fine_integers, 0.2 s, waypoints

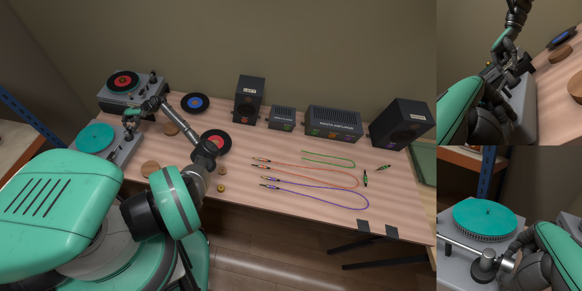R 582 -128 96, -10 44 -89, 68 69 26, 13, tips 16 27 125, 16 65 126, 7 45 63, -10 43 56, -22 42 51. L 417 -8 62, 47 -32 -82, -67 48 -57, 0, tips 21 -44 80, 17 -50 125, 6 -44 75, -10 -40 66, -22 -39 60. Base. Camera -183 -217 913, 49 -26 -84, -46 -89 1
58221,-12806,9599,-10013,-26480,-5589,1252,1628,2741,12451,1627,6500,12564,671,4486,6290,-1035,4315,5612,-2225,4159,5057,41709,-770,6199,-12636,24482,-7590,0,2075,-4416,8016,1689,-4971,12484,576,-4351,7481,-996,-3993,6628,-2209,-3871,6016,0,0,0

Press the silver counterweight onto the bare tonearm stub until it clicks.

58276,-12914,9806,-10014,-26484,-5567,1368,1595,2656,12450,1499,6698,12567,669,4495,6292,-1067,4258,5572,-2193,4161,5044,41695,-748,6243,-12639,24485,-7580,0,2072,-4428,8014,1690,-4669,12381,577,-4331,7503,-994,-3994,6618,-2203,-3873,6008,-11,7,2
